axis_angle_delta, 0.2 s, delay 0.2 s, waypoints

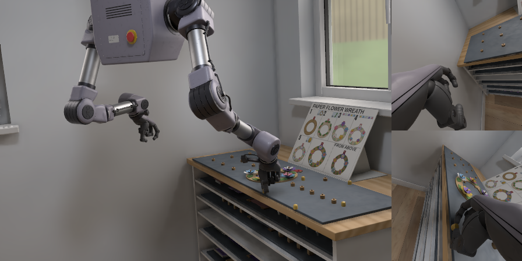R 225 -348 13, 0 0 -100, 88 48 0, 2, tips 15 32 108, 22 56 109, 5 43 73, -11 40 65, -27 38 59. L 306 290 148, 0 0 -100, -99 -14 0, 23, tips 15 -20 108, 23 -73 109, 5 -43 74, -11 -40 66, -27 -37 59. Base. Camera -1202 -1167 519, 78 61 -16, 61 -79 -7

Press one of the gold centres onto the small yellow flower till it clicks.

right position: 0.0 0.0 0.0; gripper: 0.0; thumb: 0.2 1.3 -0.5; index: -0.1 -1.1 -0.6; middle: 0.0 0.0 -0.4; ring: 0.0 0.0 -0.4; little: 0.0 0.0 -0.3
left position: 0.0 0.0 0.0; rotation: -0.20 -0.44 -0.88 0.9; gripper: 2.2; thumb: 0.0 0.0 0.0; index: 0.0 0.0 0.0; middle: 0.0 0.0 0.0; ring: 0.0 0.0 -0.1; little: 0.0 0.0 0.0
base: 0.0 0.0 -0.1
